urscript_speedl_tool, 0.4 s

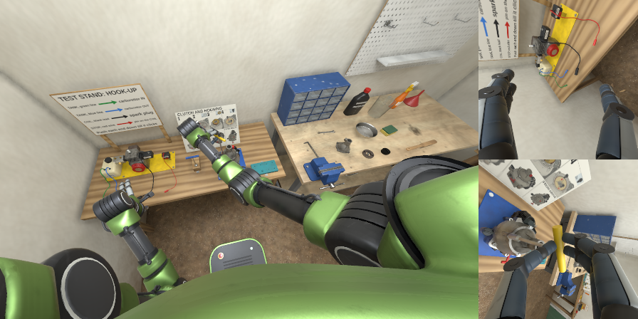R -125 690 576, 49 58 66, 34 -82 47, 7, tips 0 -11 144, 12 13 146, -12 14 146. L -457 686 235, -46 65 61, 39 76 -51, 126, tips 0 75 145, 12 -74 147, -12 -74 147. Base. Head -12 58. Camera 1834, 0 85 53, 100 0 0

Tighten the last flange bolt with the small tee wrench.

speedl(in_tool([0.000, 0.004, 0.006, -0.01, -0.34, 0.25]), a=5) # right
rq_move(255) # right
set_thumb([0.000, 0.000, 0.000]) # right
set_index([0.000, 0.000, 0.000]) # right
set_middle([0.000, 0.000, 0.000]) # right
speedl(in_tool([0.000, 0.000, 0.000, 0.00, 0.00, 0.00]), a=5) # left
rq_move(0) # left
set_thumb([0.000, 0.000, 0.000]) # left
set_index([0.000, 0.000, 0.000]) # left
set_middle([0.000, 0.000, 0.000]) # left
set_base([0.000, 0.000, 0.000])
set_head([0.00, 0.00])
